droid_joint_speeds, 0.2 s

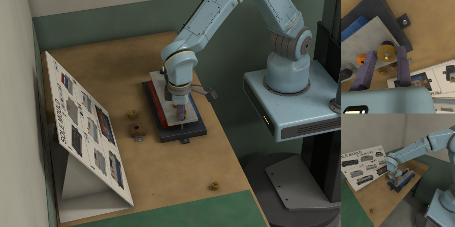R joints -35 30 -7 96 -13 63 29, 511 261 90, 1 0 -100, 33 94 0, 38. Torso joints 454. Base. Camera 808 1521 1106, -16 -77 -62, -97 24 -4

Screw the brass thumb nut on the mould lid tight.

[0.36, -0.08, 0.57, 0.12, -0.29, -0.08, -1.85, 0.48, 0.000, 0.000, 0.000, 0.00]
